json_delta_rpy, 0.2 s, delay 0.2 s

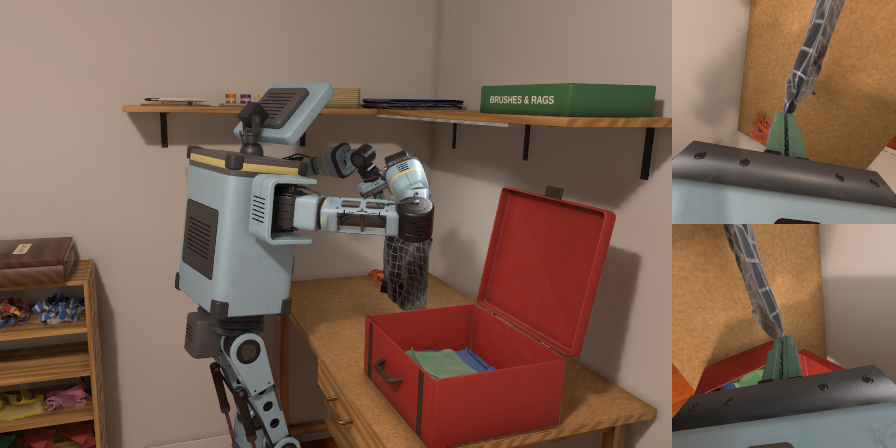R 470 -261 393, 40 -10 -91, 88 -22 41, 2. L 536 9 389, 40 -11 -91, -89 21 -41, 2. Base. Camera -758 -1601 767, 55 81 -21, 83 -56 2

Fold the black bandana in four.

{"right": {"position": {"x": -0.7, "y": 0.4, "z": 0.9}, "grip": 0.00}, "left": {"position": {"x": 0.0, "y": 0.0, "z": 0.6}, "rotation": {"roll": -0.3, "pitch": 0.0, "yaw": -0.4}, "grip": 0.04}}
